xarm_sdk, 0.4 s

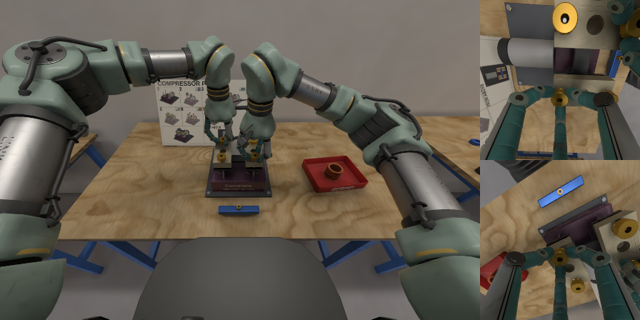R 468 -46 186, 0 0 -100, 83 55 1, 21, tips 0 -19 145, 16 9 146, -15 10 146. L 546 58 185, 0 0 -100, -84 -55 0, 21, tips 0 18 146, 17 -9 146, -16 -9 145. Base. Head 0 45. Camera 108 0 529, 70 0 -71, 0 -100 0
right.set_servo_cartesian([467.6, -45.9, 186.4, 179.6, -0.1, 123.4])
right.set_gripper_position(128)
right.move_thumb(0.0, -19.1, 145.5)
right.move_index(16.4, 9.5, 146.2)
right.move_middle(-15.2, 9.7, 146.3)
left.set_servo_cartesian([546.1, 58.3, 185.2, 180.0, -0.2, -56.7])
left.set_gripper_position(126)
left.move_thumb(0.0, 18.0, 145.7)
left.move_index(17.1, -8.6, 146.1)
left.move_middle(-16.4, -8.6, 145.3)
base.move(0.0, 0.0, 0.0)
head.move(0.1, 45.1)

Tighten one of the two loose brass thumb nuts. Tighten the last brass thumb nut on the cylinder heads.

right.set_servo_cartesian([467.7, -46.9, 187.1, 179.7, -0.2, 127.9])
right.set_gripper_position(44)
right.move_thumb(0.0, -15.2, 144.5)
right.move_index(10.4, 6.5, 144.2)
right.move_middle(-10.2, 5.7, 144.2)
left.set_servo_cartesian([547.4, 59.4, 186.0, 180.2, 0.2, -52.0])
left.set_gripper_position(39)
left.move_thumb(0.0, 14.0, 144.7)
left.move_index(12.2, -5.6, 144.1)
left.move_middle(-11.4, -6.6, 143.4)
base.move(0.0, -0.1, 0.0)
head.move(0.2, 45.0)
